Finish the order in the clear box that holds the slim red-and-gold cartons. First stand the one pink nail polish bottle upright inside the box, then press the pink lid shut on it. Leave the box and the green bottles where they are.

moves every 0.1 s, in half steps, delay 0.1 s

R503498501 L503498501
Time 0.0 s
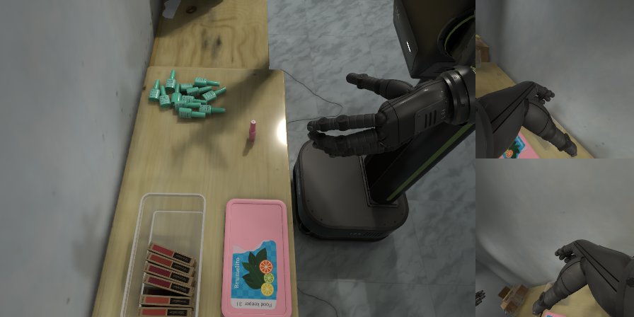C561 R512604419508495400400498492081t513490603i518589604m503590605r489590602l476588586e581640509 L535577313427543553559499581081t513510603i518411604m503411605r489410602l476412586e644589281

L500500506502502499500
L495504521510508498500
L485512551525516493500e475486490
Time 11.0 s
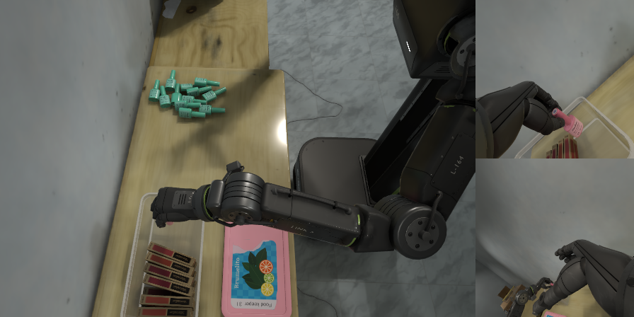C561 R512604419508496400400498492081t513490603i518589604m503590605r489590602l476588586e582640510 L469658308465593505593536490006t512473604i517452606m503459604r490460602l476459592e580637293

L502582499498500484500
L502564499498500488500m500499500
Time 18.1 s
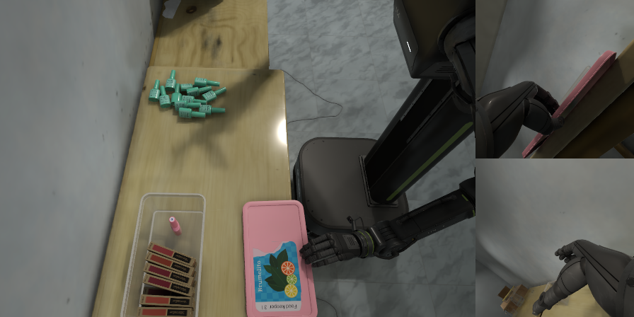C561 R512604419508495400400498492081t513490603i518589604m503590605r489590602l476588586e581640510 L546691294413540472542591499009t513471603i517450605m504449605r489447602l477445592e653658329

L494502500485496538500
L496502500488496530500
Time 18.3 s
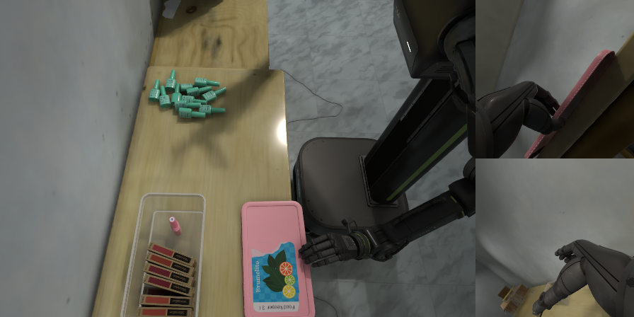C561 R512604419508496400400498492081t513490603i518589604m503590605r489590602l476588586e581640510 L545690294409528469531595495013t513474605i518448605m503448605r489447602l477445592e649661330

L497500499492496523500
Le481508496
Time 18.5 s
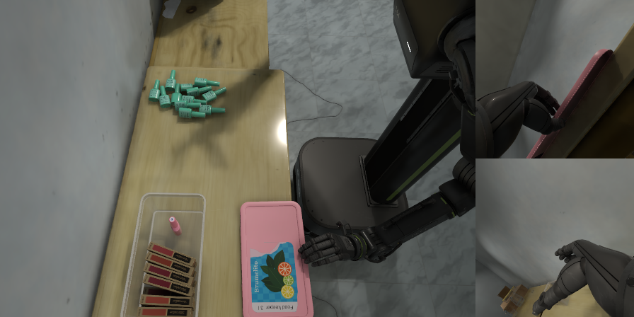C561 R512604419508495400400498492081t513490603i518589604m503590605r489590602l476588586e581640510 L544690294407518468522597492014t513474605i518448605m503448605r489447602l477445592e645663331

hold
hold
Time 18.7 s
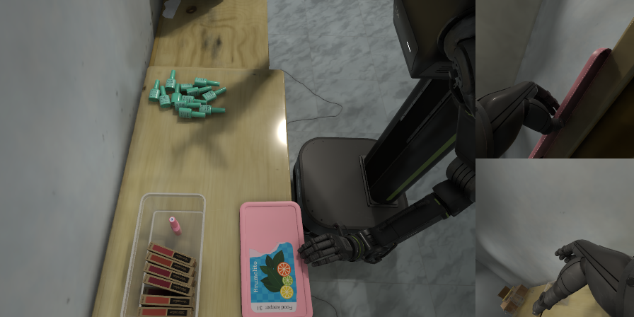C561 R512604419508495400400498492081t513490603i518589604m503590605r489590602l476588586e581640510 L544690294407513466518598490014t513474605i518448605m504448605r489447602l477445592e643665331

L500500500t500496500i500502500m500502500r500503500l500502500
Lt500494500i500505500m500504500r500505500l500505500
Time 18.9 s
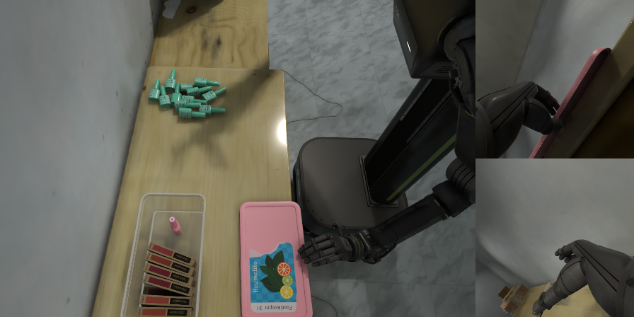C561 R512604419508495400400498492081t513490603i518589604m503590605r489590602l476588586e581640510 L544690293407513466517598490014t513474605i518448605m504448605r489447602l477445592e643664331

Lt500494500m500505500r500505500
Lt500494500i500505500m500505500r500505500l500505500
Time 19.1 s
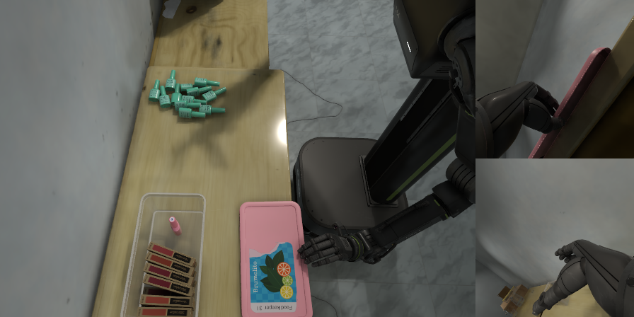C561 R512604419508495400400498492081t513490603i518589604m503590605r489590602l476588586e581640510 L544690293407513466517598490009t513471605i518449605m504450605r489450602l477447592e642664330

Lt500500499i500501500m500505500r500505500l500505500
Lt500493498i500504499m500501500r500505500l500505500
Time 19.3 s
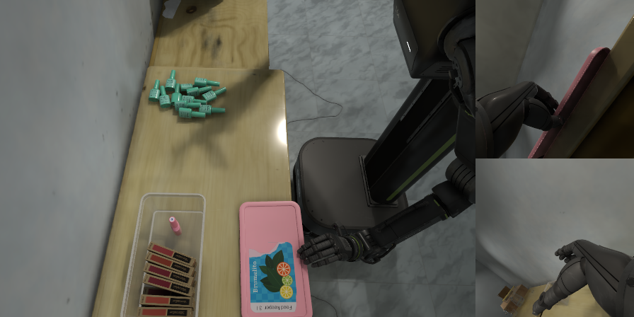C561 R512604419508495400400498492081t513490603i518589604m503590605r489590602l476588586e581640510 L544690294407513466517598490006t513470605i518451606m503452605r489453602l477450592e642665330

Lt501481493i499509497m500503498l500504500
Lt503471486i499514494m500505496r501504498
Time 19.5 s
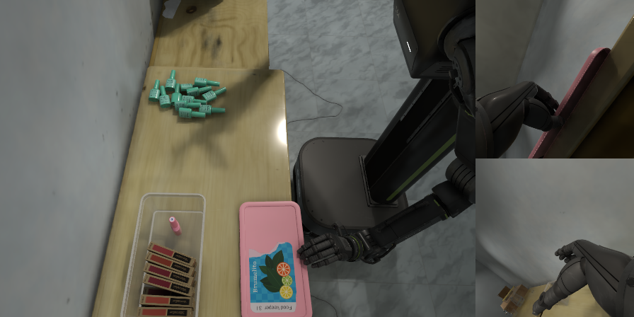C561 R512604419508495400400498492081t513490603i518589604m503590605r489590602l476588586e581640510 L544690294407513466517598490006t513471605i518452606m503454606r489456603l477454592e642665330

Lt503470485i499515493m500507496r501505497
Li499516493m501508496r501507497
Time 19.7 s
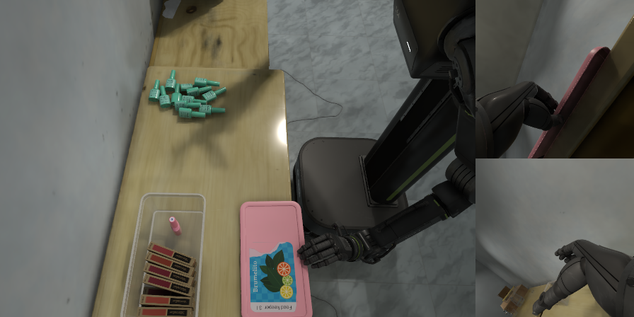C561 R512604419508495400400498492081t513490603i518589604m503590605r489590602l476588586e581640510 L544690293407513466517598490002t514467604i517453606m503453605r489455603l477456592e642665330

Lt502474487r501506497
hold
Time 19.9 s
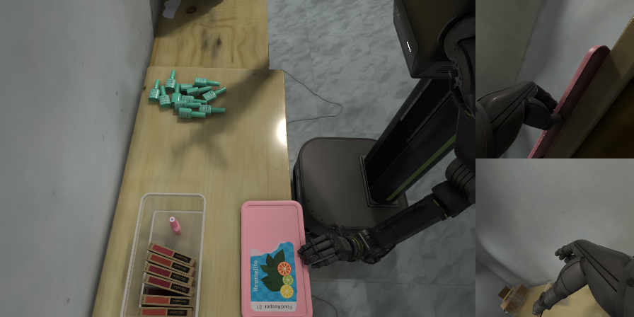C561 R512604419508495400400498492081t513490603i518589604m503590605r489590602l476588586e581640510 L544690293407512466517598490000t514465604i516453605m503453605r489456602l477456592e642665330

hold
hold
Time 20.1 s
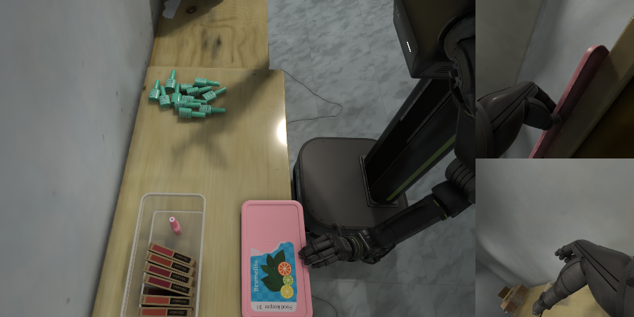C561 R512604419508495400400498492081t513490603i518589604m503590605r489590602l476588586e581640510 L544690294407512466516598489000t514465604i514453605m504453604r489456602l477456592e642665330

hold
Lt501475487r501505498
hold
L502502499
hold
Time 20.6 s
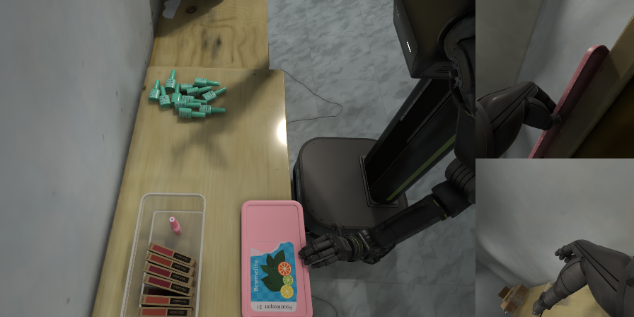C561 R512604419508495400400498492081t513490603i518589604m503590605r489590602l476588586e581640510 L544690293407512466516598489000t514465604i514453605m504453604r489456602l477456592e642665330

hold
L502500499
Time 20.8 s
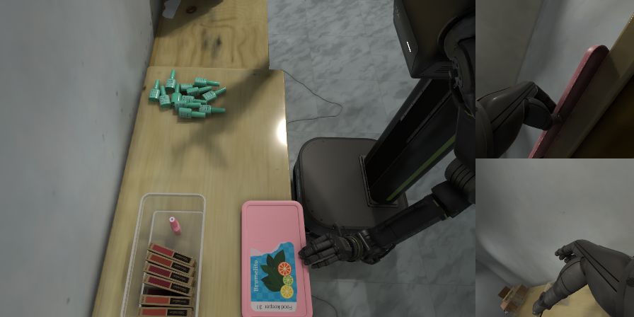C561 R512604419508495400400498492081t513490603i518589604m503590605r489590602l476588586e581640510 L544690293407512466516598489000t514465604i514453605m504453604r489456602l477456592e642665330

Lt500475487i502516492
L502486499
L502460499i500514493
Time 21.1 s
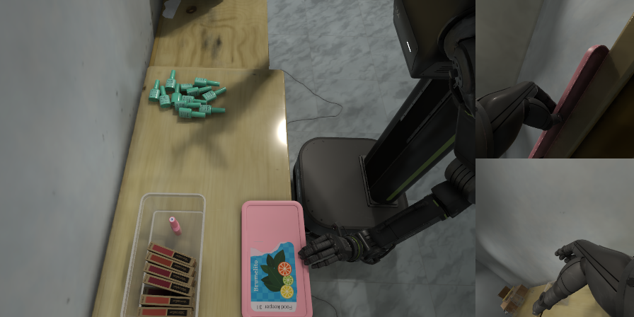C561 R512604419508495400400498492081t513490603i518589604m503590605r489590602l476588586e581640510 L544690293407512466516598489000t514466604i516453605m504453604r489456602l477456592e642665330

L503426501i495511496
L503392501499502498500
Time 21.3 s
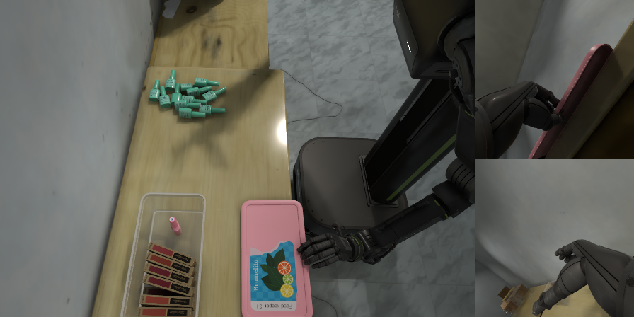C561 R512604419508495400400498492081t513490603i518589604m503590605r489590602l476588586e581640510 L544689293407512466516598490000t515466604i521455604m504454604r490456602l477456592e643664330

L498366501i499513494
L492352501497502499500t500476488i500515493
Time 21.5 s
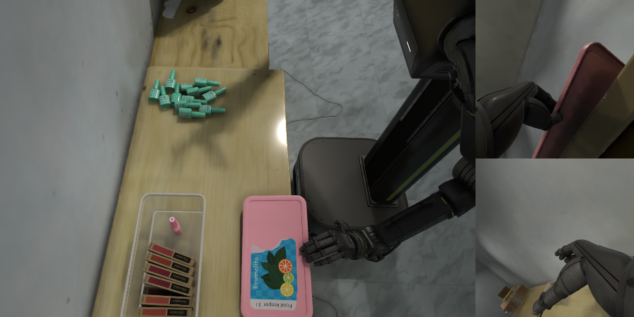C561 R512604419508495400400498492081t513490603i518589604m503590605r489590602l476588586e581640510 L544682293407513466517598490000t513465603i517453605m504454604r489456602l477456592e647662331

L474352499
L450360498496504500500
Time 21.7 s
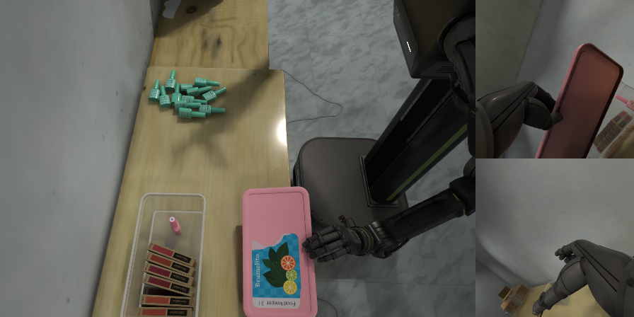C561 R512604419508495400400498492081t513490603i518589604m503590605r489590602l476588586e581640510 L543671293407514466518598490000t514464603i518453605m504454604r490457602l477456592e651660330

L421380496494504500500i497513494r501505498
L393408494490506497500
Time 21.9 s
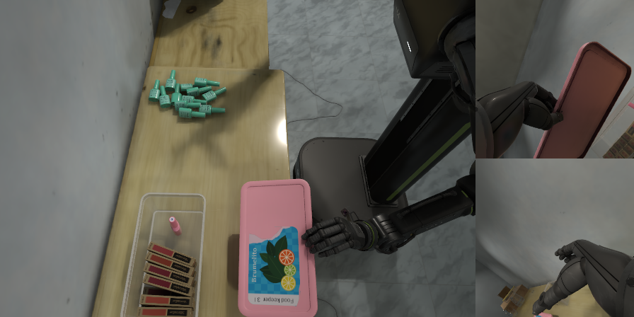C561 R512604419508495400400498492081t513490603i518589604m503590605r489590602l476588586e581640510 L540659293407514467519598489000t514465604i521454605m504454604r489456602l477456592e653659329

L370440492490506497500
L357466491490506495500
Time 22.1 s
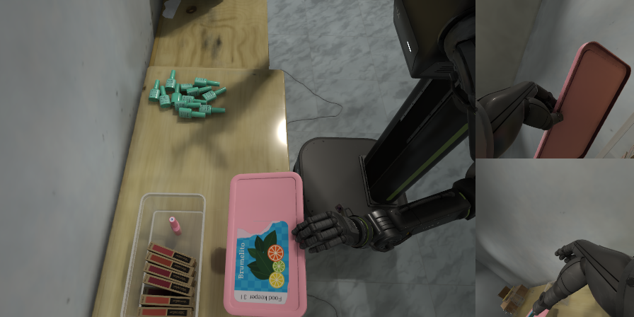C561 R512604419508495400400498492081t513490603i518589604m503590605r489590602l476588586e581640510 L533651293406514468519597486000t514465604i520454605m504454604r490457602l477456592e648660325

L350484489490504495500
L347494488492504495500
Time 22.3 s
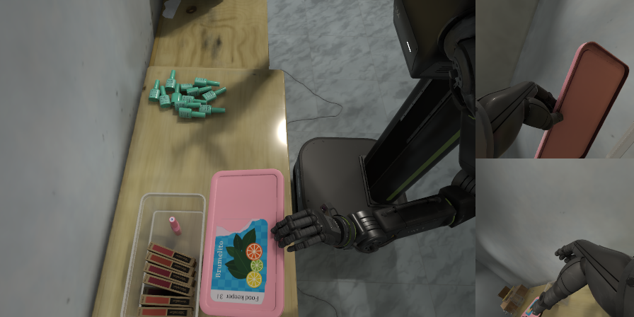C561 R512604419508495400400498492081t513490603i518589604m503590605r489590602l476588586e581640510 L522648292406514469520597484000t514465604i519453605m504454604r490457602l477456592e639662321

L350498489492504495500
L355500490492504495500
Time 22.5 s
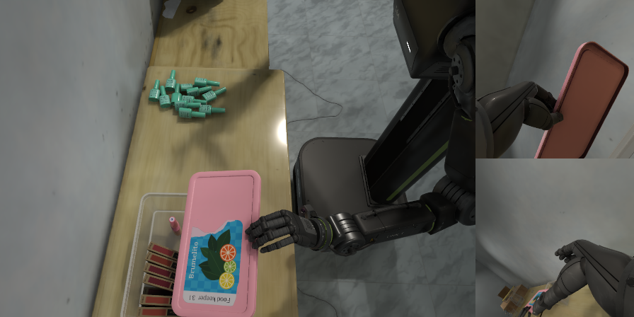C561 R512604419508496400400498492081t513490603i518589604m503590605r489590602l476588586e581640510 L510647291406514470521596481000t514465604i519453605m504454604r490457602l477456592e628664317

L374500491492504495500i497514493r501506497
L401498493
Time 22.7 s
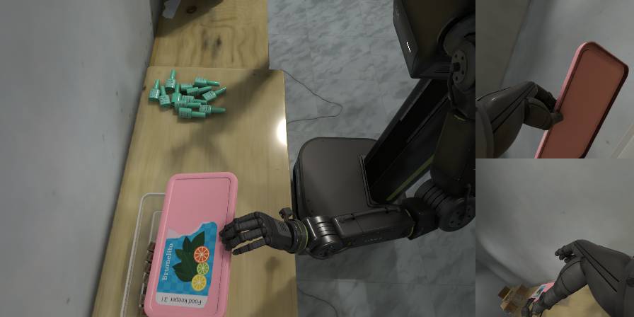C561 R512604419508496400400498492081t513490603i518589604m503590605r489590602l476588586e581640510 L498648290406515471522595479000t514465604i519453605m504454604r490457602l477456592e616664314

L434498495497502497500
Lt499478489i502518492r500503498
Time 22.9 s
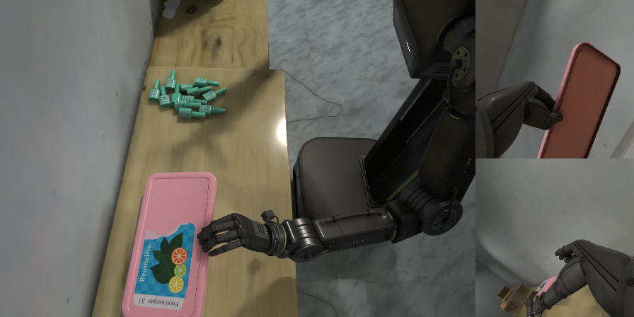C561 R511604419508496400400498492081t513490603i518589604m503590605r489590602l476588586e581640510 L488648290405515471523595476000t514464603i515452605m504454604r490459601l477456592e608663312

hold
hold
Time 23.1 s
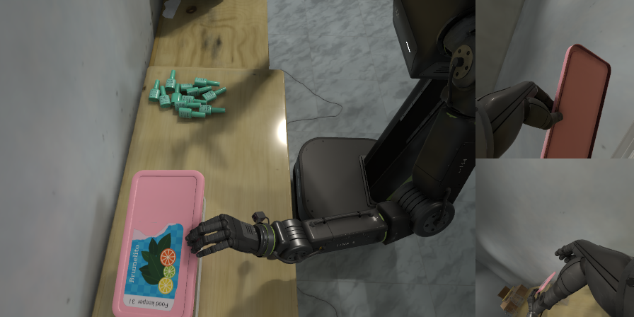C561 R512604419508496400400498492081t513490603i518589604m503590605r489590602l476588586e581640510 L484648289405516472523594476000t514464603i514452605m504455604r490460601l477456592e604662311

Li503519491r500501500
hold
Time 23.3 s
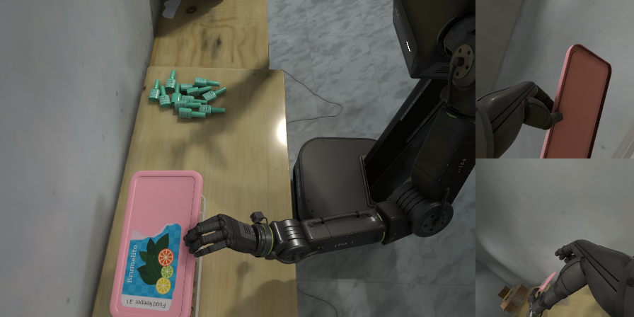C561 R512604419508496400400498492081t513490603i518589604m503590605r489590602l476588586e581640510 L484648289405516472523594476000t513464603i514453605m504455604r490460600l477456592e603662311

hold
Li501518492r501503499
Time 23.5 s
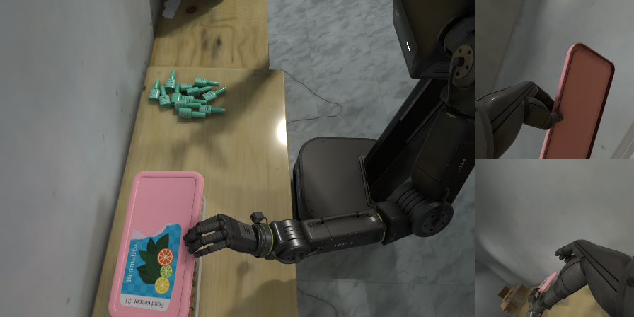C561 R512604419508495400400498492081t513490603i518589604m503590605r489590602l476588586e581640510 L484648289405516472523594476000t514464604i515453605m504455604r489459601l477456592e603662311

hold
hold
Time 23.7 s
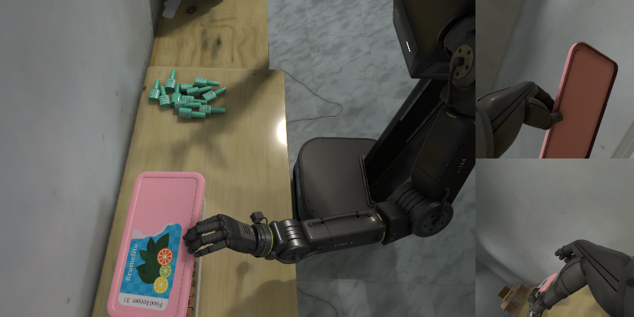C561 R512604419508495400400498492081t513490603i518589604m503590605r489590602l476588586e581640510 L484648289405516472523594476000t514464604i516453605m504454604r489458602l477456592e603662311

Li499516493r501505498
hold
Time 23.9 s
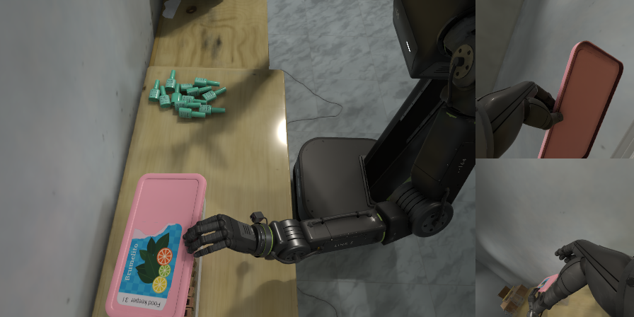C561 R512604419508495400400498492081t513490603i518589604m503590605r489590602l476588586e581640510 L484648289405516472523594476000t514465604i518453605m504454604r490458602l477456592e603662311

Lt498477488i498514493
Li496512495r501506497
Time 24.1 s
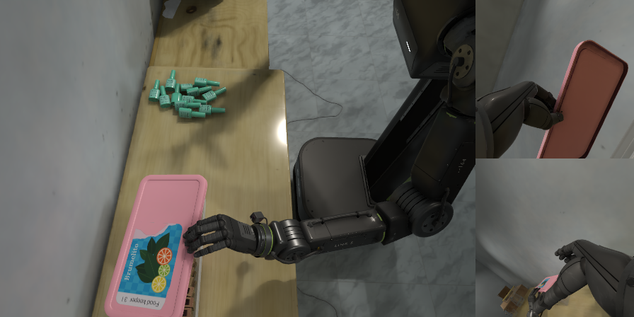C561 R512604419508495400400498492081t513490603i518589604m503590605r489590602l476588586e581640510 L484648289405516472523594476000t514465604i520454605m504454604r490457603l477456592e603662311

hold
L501498502i499515493
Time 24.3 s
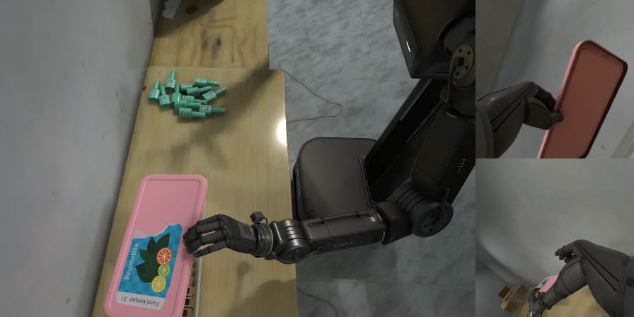C561 R512604419508495400400498492081t513490603i518589604m503590605r489590602l476588586e581640510 L484648289405516472523594476000t513465604i518454605m504454604r490458602l477456592e603662311

L500506504499494498500i500517492
L496516506498488494500
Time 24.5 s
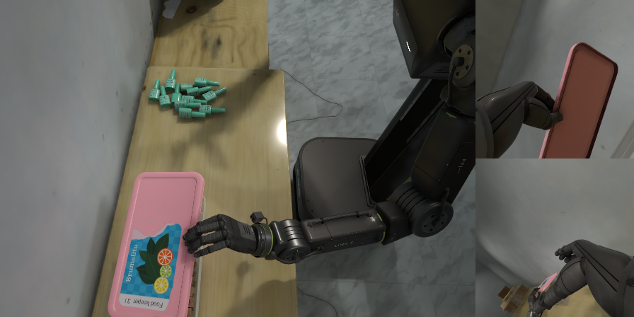C561 R512604419508495400400498492081t513490603i518589604m503590605r489590602l476588586e581640510 L484648289405516472523594476000t514464604i516453605m504454604r490459602l477456592e603662311

L494526507497482493500
L494534507496478491500
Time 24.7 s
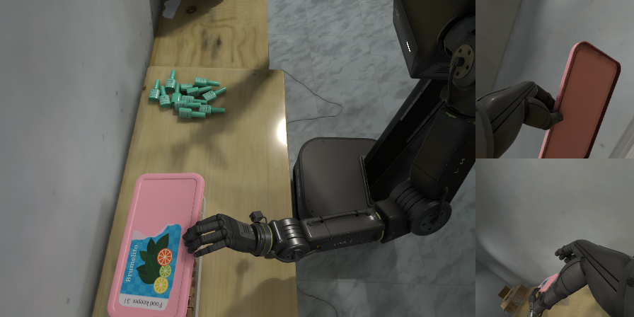C561 R512604419508496400400498492081t513490603i518589604m503590605r489590602l476588586e581640510 L484649290406517470525594476000t514465604i518453605m504454604r490458602l477456592e603663313

L497540508498482494500
L501544504
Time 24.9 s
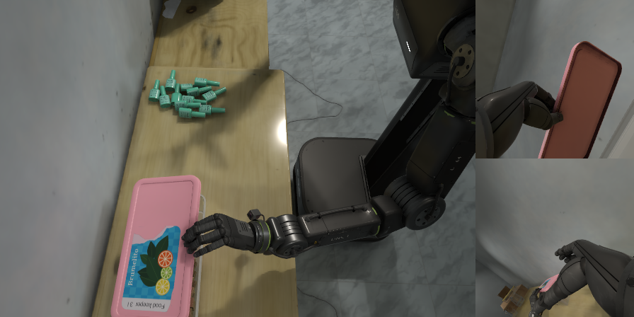C561 R512604419508495400400498492081t513490603i518589604m503590605r489590602l476588586e581640510 L483651290408519464528593477000t514465604i518453605m504454604r490458602l477456592e602665317

L505546502
L507542502
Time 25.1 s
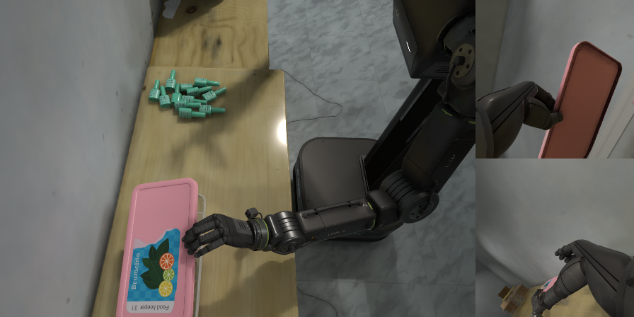C561 R512604419508495400400498492081t513490603i518589604m503590605r489590602l476588586e581640510 L483655290410520460531592477000t514465604i518453605m504454604r490458602l477456592e601667320

L507530502
hold
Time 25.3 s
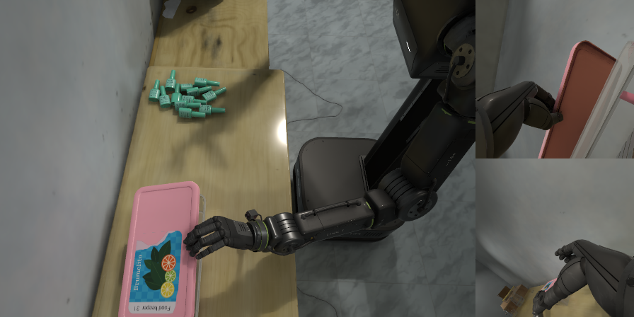C561 R512604419508495400400498492081t513490603i518589604m503590605r489590602l476588586e581640510 L483658290411520460531592477000t514465604i518453605m504454604r490458602l477456592e601667321

L503506501501500497500t498477489i499515493
hold
